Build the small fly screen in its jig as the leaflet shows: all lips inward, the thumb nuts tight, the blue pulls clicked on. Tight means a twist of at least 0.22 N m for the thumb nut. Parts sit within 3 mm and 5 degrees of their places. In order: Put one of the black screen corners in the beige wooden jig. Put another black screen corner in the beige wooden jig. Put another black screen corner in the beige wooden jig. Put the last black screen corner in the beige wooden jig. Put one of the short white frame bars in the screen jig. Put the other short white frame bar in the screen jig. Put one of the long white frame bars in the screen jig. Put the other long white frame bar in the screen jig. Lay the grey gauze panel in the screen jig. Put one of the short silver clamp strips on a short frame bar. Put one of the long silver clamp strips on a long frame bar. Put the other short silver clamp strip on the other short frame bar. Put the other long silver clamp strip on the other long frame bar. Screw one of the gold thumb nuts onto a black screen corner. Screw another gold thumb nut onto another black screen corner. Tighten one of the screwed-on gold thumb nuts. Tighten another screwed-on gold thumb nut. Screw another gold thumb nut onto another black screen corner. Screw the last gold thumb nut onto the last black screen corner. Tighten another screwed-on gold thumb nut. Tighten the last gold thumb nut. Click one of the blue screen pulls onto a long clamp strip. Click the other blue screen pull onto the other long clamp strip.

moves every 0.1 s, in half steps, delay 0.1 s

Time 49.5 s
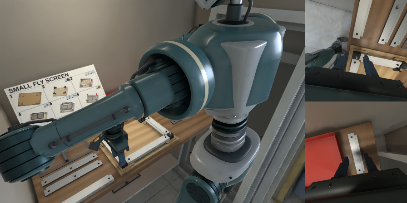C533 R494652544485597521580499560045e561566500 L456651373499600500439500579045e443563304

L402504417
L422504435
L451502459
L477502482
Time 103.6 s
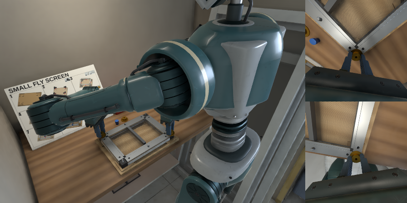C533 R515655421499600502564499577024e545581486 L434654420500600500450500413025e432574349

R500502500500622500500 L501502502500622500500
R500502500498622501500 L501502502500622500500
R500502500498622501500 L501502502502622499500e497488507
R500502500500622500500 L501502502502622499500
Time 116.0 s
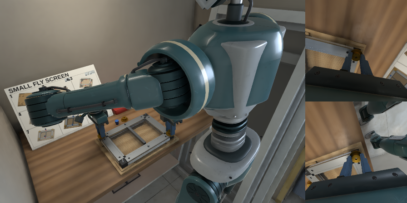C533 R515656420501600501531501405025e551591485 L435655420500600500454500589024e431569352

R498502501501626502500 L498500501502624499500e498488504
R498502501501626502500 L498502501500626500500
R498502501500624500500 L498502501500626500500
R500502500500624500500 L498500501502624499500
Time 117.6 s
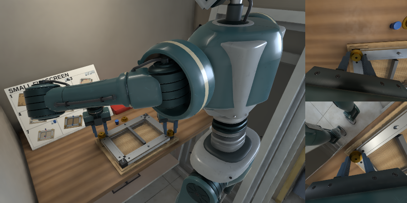C533 R515656420500600501402500479036e564610476 L434655420500600500593500537036e431566354

R500494500500404500500 L500496500500404500500
R500496500500380500500e463448534 L500496500500380500500
R500498500500376500500 L500498500500376500500
R500500500500376500500 L500500500500376500500e500500500
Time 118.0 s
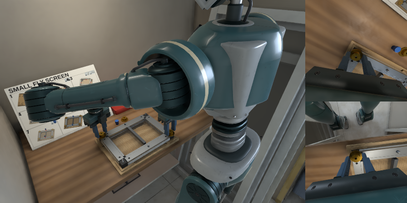C533 R515655420500600501455501411036e558601482 L434654419500600500530500595036e431568352

R500500500500376500500 L500500500500376500500
R500500500500376500500 L500500500500374500500
R500500500500376500500 L500502500499374498500
R500500500500374500500 L500500500500374500500
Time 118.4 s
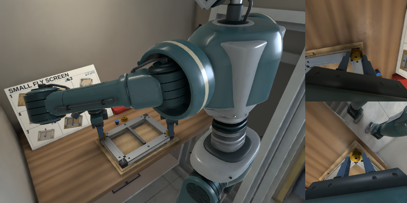C533 R515655420500600501531501405036e551591485 L434654419500600500454500589036e431569352

R501500502502376499500 L500500500498376501500
R500500500502376499500 L502500499498376501500
R500500500499376498500 L501500502500374500500e502508499
R498500501499374498500 L500500500500374500500
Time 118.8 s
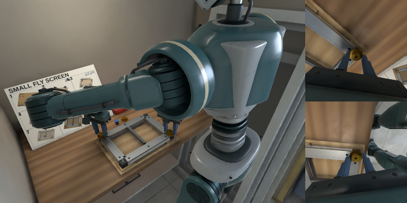C533 R515655421500600502594501465036e545581486 L435654420500600500402500519036e431571351

R500500500500374500500e468448496 L498500501500376500500
R500500500500376500500 L500500500500376500500
R500498500500376500500 L500500500500374500500
R500498500500376500500 L500500500498374501500e502504499
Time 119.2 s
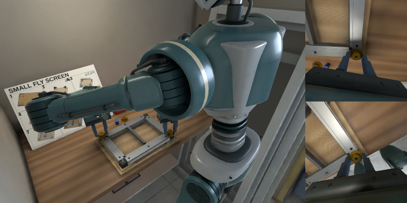C533 R515655421499600502586500551036e538571485 L434654420501600501424501435036e432573350

R500500500500374500500 L500500500498376501500
R500500500502374499500 L500500500498376501500
R500500500502376499500 L500502497500374500500
R500502500502376499500 L500502500500374500500
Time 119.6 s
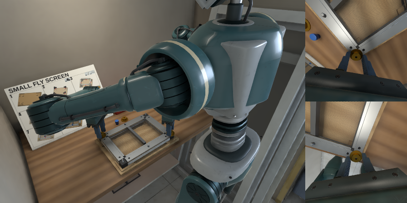C533 R515655421499600502513498599036e533561482 L434654420500600500503500400036e432575349

R500504500499384498482 L500504500500384500482e502508499
R498504501500424500500 L498504501500426500500
R500502500500470500500 L500502500500470500500
R500500500
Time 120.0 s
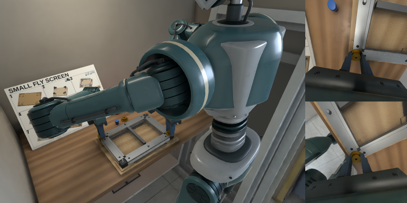C533 R515656421499600501458498591026e530556479 L434655420500600501556501417025e433576349

R500500500500510500500 L500500500500508500500
R500500500500550500500 L500500500500550500500
R500500500500596500490 L500502500500596500490
R500502500500620500500e522538521 L500502500500620500500
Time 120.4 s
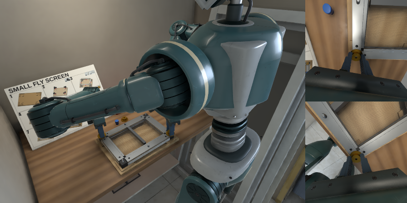C533 R515656421499600501492499600025e532560481 L434655419500600501525501403025e432576349

R500502500500624500500 L500502500500624500500
R500502500500626500500 L500502500500626500500
R500502500500626500500 L500502500500626500500e496484505
R500502500500626500500 L500502500502626499500
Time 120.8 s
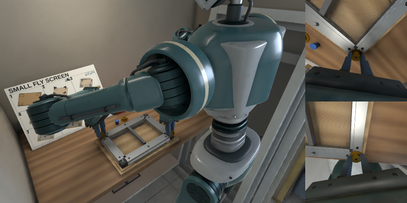C533 R515656421500600502573499569025e537569484 L434655420500600500440500420024e432573350

R500502500498624501500 L500502500502624499500
R500502500498624501500 L500502500500624500500
R500500500500624500500 L500502500500626500500
R500500500500626500500 L500502500502626499500
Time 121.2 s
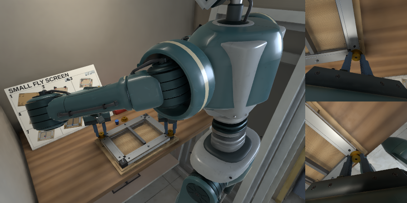C533 R515656421500600502599500487025e543579486 L434655420500600500400500497024e431572351

R500500500498626501500 L500502500502626499500
R498500501500626500500 L500502500500626500500e497486507
R497502500500624500500 L500502500500626500500
R497502500501624502500 L500502500500624500500
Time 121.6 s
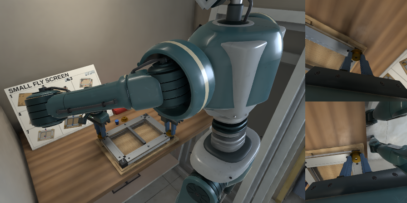C533 R515656421501600501551501414025e550589485 L435655420500600500436500576024e431569352

R500500500501626502500 L500502500500624500500
R500500500500626500500 L500502500499626498500
R500500500500624500500 L500502500499626498500
R497500500501624502500 L500502500502624499500e498486504
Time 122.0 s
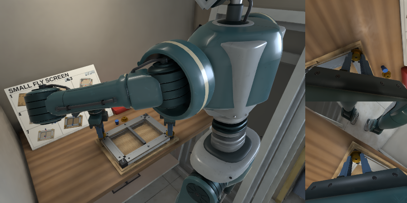C533 R515656420500600501464501407025e557600482 L435655420500600500520500598024e431568353

R497500500501624502500 L500502500502624499500
R498500501500624500500e530542474 L498502501500626500500
R500500500500618500500 L498502501500618500500
R500500500500576500500 L498502501500576500500
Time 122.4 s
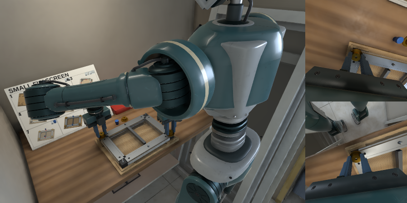C533 R515656420500600501405500468025e564609477 L435655419500600500588500548024e431566354

R500500500500530500500 L498502501500530500500
hold
hold
R498500501500500500515 L498502501500498500515
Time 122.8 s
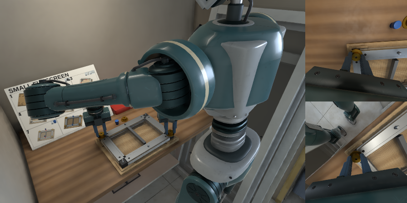C533 R515656420500600501402500481025e565610476 L435655419500600500594500535024e431566354

R500500500500500500510 L498502501500498500511
hold
hold
R500500500500490500500 L502498499500492500500
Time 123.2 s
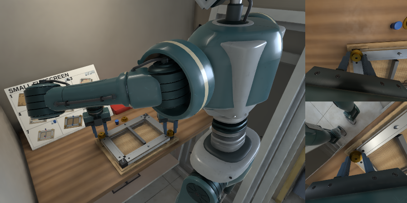C533 R515656420500600501402500481035e565610476 L434655420500600500593500536035e431566354

R500498500500450500500 L502496499500450500500
R500496500500404500500 L500494500500404500500
R500496500500380500500 L498496501500380500500
R500498500500376500500 L500498500500376500500
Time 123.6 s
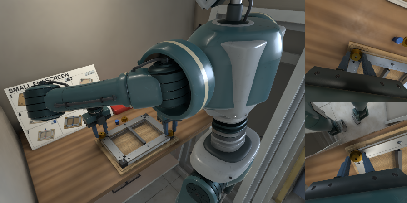C533 R515655420500600501436501423035e560604480 L434655420500600500551500586035e431567353

R500500500500376500500 L500500500498376501500
R500500500500376500500 L500500500498376501500e500504497
R500500500500374500500 L500500500500374500500
R500498500500374500500e464446515 L500500500500374500500
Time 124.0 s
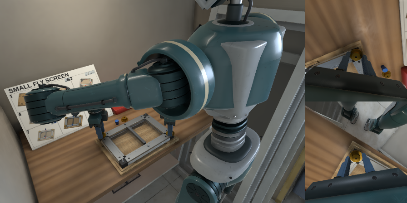C533 R515656421500600501509501400035e553594484 L434654420500600500475500597035e431568352

R500498500500376500500 L500500500500376500500
R498500501500376500500 L500500500500374500500
R500500500500376500500 L500500500500374500500e500504497
R500500500500374500500 L500500500500374500500
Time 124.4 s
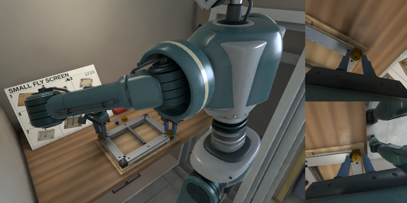C533 R515655421499600501583501445035e546584486 L434654419500600500409500540035e431570351

R500500500502376499500 L501500502498376501500
R500500500502376499500 L500500500497376500500
R500500500499376498500 L500500500500376500500
R500500500499374498500e470446492 L499500498500374500500
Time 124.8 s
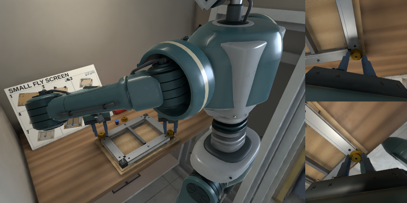C533 R515655421499600501595500531035e540574486 L434654420501600500411501454035e432572350

R500500500500376500500 L500500500500374500500
R500500500500376500500 L498500501498374501500e502504499
R500500500500374500500 L500502500498376501500
R498500501502374499500 L500500500498376501500
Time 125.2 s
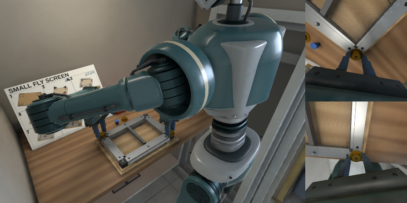C533 R515655421499600501535499594035e534564483 L434654420500600500481500402035e432574350

R500502500502376499500 L502502499500374500500
R500504500500384500482 L500504500500382500482
R501502502500424500500 L500504500500424500500
L500502500
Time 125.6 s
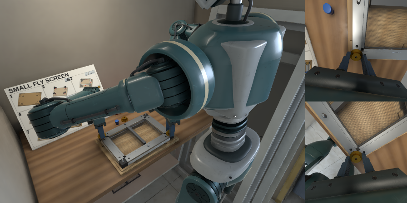C533 R515656421499600501461498592026e530557479 L434655419500600500554500416026e433577349

R500500500 L500502500500496500500
R500500500500508500500 L500502500500508500500e497490502
R500500500500550500500 L500502500500550500500
R500502500500596500490 L500502500500596500490
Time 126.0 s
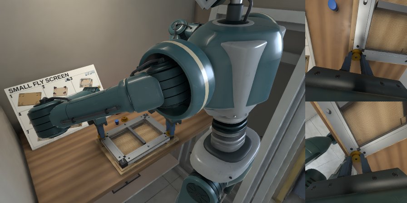C533 R515656421499600501471498596025e531558480 L434655419500600501544500410025e432575349

R500502500500620500500 L500502500500620500500
R500502500500624500500 L500502500500626500500
R500502500500626500500 L500502500502626499500
R500502500498626501500 L500502500502626499500
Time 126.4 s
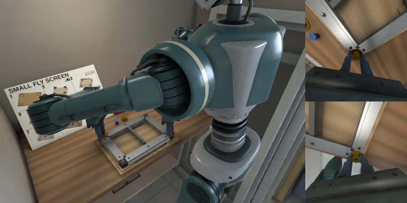C533 R515656421500600502564499576025e536567484 L434655420500600500449501414025e432574350

R500502500498624501500e525542512 L500502500500624500500e497486507
R500502500498624501500 L500502500500626500500
R499502498500624500500 L500502500502624499500
R499502498500626500500 L500502500502626499500
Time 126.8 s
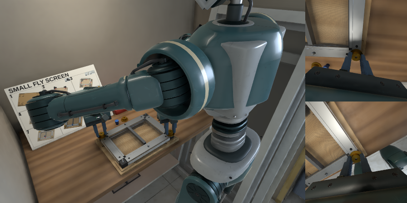C533 R515656421500600502600500509025e541576486 L434655420500600500403500475025e432572351

R499502498498626501500 L500502500500626500500
R498502501500626503500 L500502500500626500500
R498502501498624501500 L500502500502624499500e497488507
R498502501500626500500 L500502500502626499500
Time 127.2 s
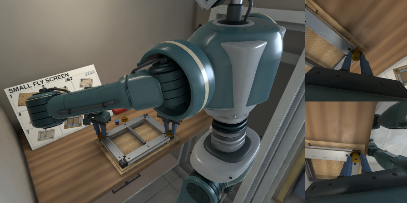C533 R515656421500600501569500428025e548587486 L435655420500600500420500560025e431570352

R498502501500626500500 L500502500500626500500
R498502501501624502500 L500502500500624500500
R498502501501624502500 L500502500500626500500
R498502501500626500500 L498502501499626498500
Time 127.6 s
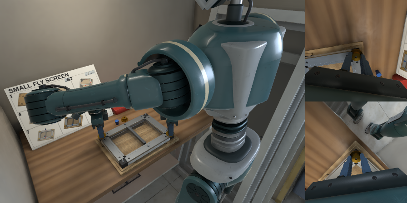C533 R515656420500600501486501401025e555597483 L435655420500600500497500600025e431568352

R497502500500626500500 L498502501499626498500e499488508
R497502500500626500500 L498502501500624500500
R500502500500624500500 L498502501500624500500
R500502500500616500500 L498502501500618500500
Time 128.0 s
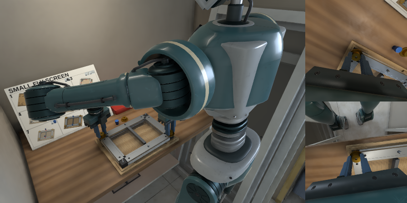C533 R515656420500600501414500449025e562608478 L435655419500600500576500565025e431566353

R500502500500576500500 L498502501500576500500
L498502501500530500500
hold
hold
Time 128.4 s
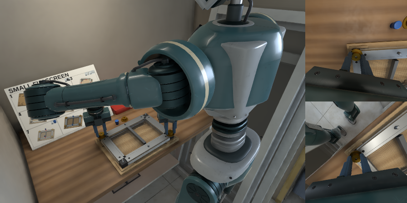C533 R515656420500600501402500481025e565611475 L435655419500600500593500535025e431566354

R500502500500500500515 L498502501500500500515
R500502500500500500511 L498502501500500500510
hold
hold
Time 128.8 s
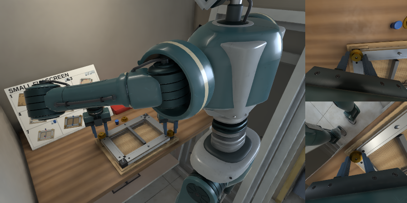C533 R515657420500600501402500481036e565611475 L434656420500600500594500535040e431566354

hold
hold
hold
hold
R500498500500492500500 L500500500500492500500
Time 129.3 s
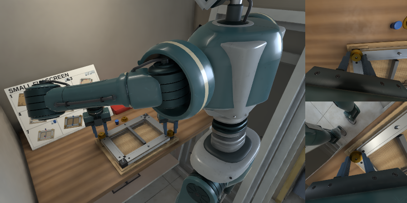C533 R515657420500600501402500481036e565611475 L434655420500600500594500535035e431566354

R497496500500452500500 L500496500500452500500
R499494498500410500500 L500494500500410500500
R500496500500386500500e465450534 L500496500500388500500e500500497
R501498502500382500500 L500500500500382500500
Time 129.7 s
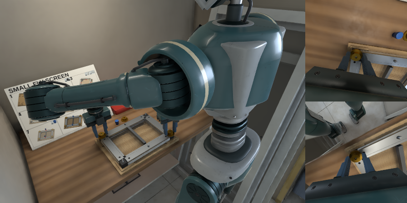C533 R515656420500600501419501442036e560605480 L435655420500600500571500571035e431567353

R501500502500382500500 L500500500500380500500
R500500500499384498500 L500500500500382500500
R500500500500384500500 L500500500498382501500
R500500500500382500500 L500500500498382501500
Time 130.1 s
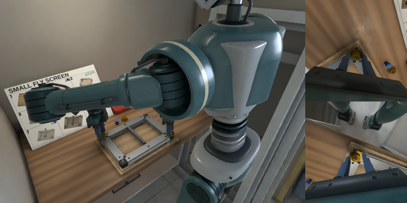C533 R515656421500600501490501401036e554595484 L434655420500600500493500600035e431568352

R500500500500382500500 L500500500500382500500e500502497
R499500498500382500500 L500500500500382500500
R500502500500382500500 L500504500500382500500
R500504500500390500481 L500506500500390500482
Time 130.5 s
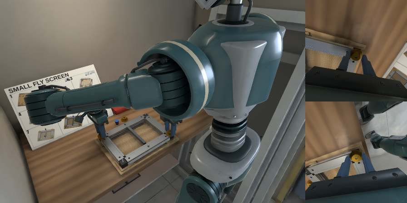C533 R515656421499600501568501427036e548586486 L434655420500600500420500561035e431570352

R500504500502430499500 L500504500500428500500
R500502500500472500500
hold
R500500500499508498500 L500500500500508500500
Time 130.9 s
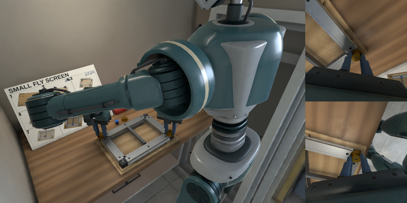C533 R515656421499600501592501462024e546583486 L434655419501600500403500522025e431571351

R500500500500546500492 L500500500500546500500
R500500500500588500500e519530499 L500500500500588500490
R500502503500612500500 L500500500500612500500
R500500503500616500500 L500500500500616500500e497486507
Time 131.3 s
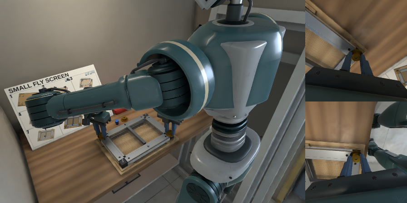C533 R515656420500600501569501428024e549588486 L434655419500600500420500560025e431570352

R501500502500616500500 L500500500502616499500
R500502500498618501500 L500500500502616499500
R500502500498618501500 L500500500502618499500
R500500500500618500500 L500500500502618499500
